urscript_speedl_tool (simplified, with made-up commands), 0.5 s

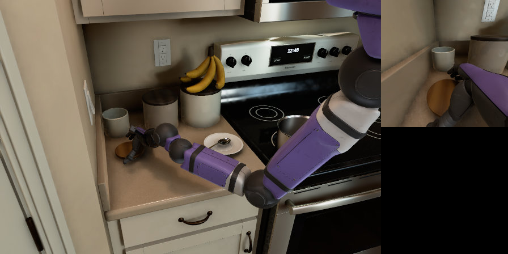R -235 589 871, -67 74 3, -9 -12 99, 93, tips 15 -20 116, 21 115 112, 4 116 116, -13 116 113, -29 112 91. Base. Camera 606, 0 50 87, 100 0 0

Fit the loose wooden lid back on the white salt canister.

speedl(in_tool([-0.004, -0.003, 0.004, 0.00, 0.00, 0.00]), a=5)
rq_move(0)
set_thumb([0.000, 0.022, 0.012])
set_index([0.000, -0.030, 0.018])
set_middle([0.000, -0.030, 0.015])
set_ring([0.000, -0.012, 0.005])
set_little([0.001, -0.027, 0.019])
set_base([0.000, 0.000, 0.000])
